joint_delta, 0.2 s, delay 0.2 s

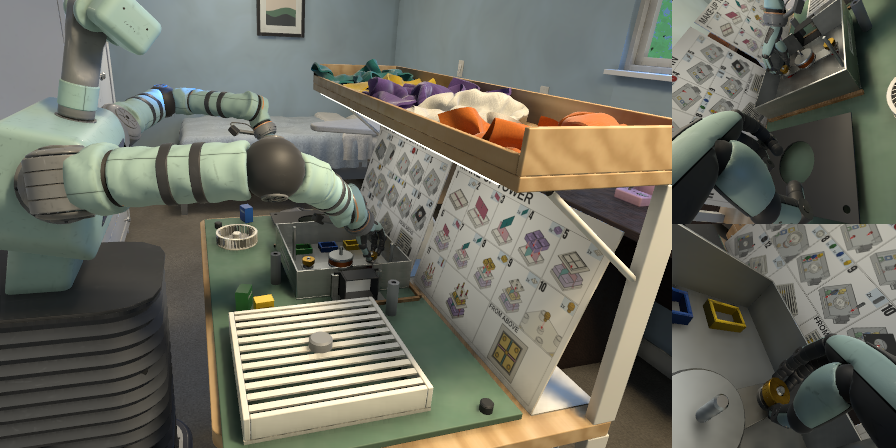R joints 107 44 -108 82 69 -23 59, 664 -39 47, 15 10 -98, 80 58 18, 18, tips 6 28 103, 19 58 105, 4 59 104. L joints 57 93 -38 114 122 -63 2, 498 286 145, 1 0 -100, -64 77 0, 19, tips 14 -17 90, 14 -61 92, 5 -36 62. Torso joints 158. Base. Camera 297 -978 521, 27 89 -37, 96 -27 4

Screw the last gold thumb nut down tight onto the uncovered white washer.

R488500526510450449586485t516525489i498487496m499494498 L499501500501500501499501t500500500i500500500m500500500 B500500500
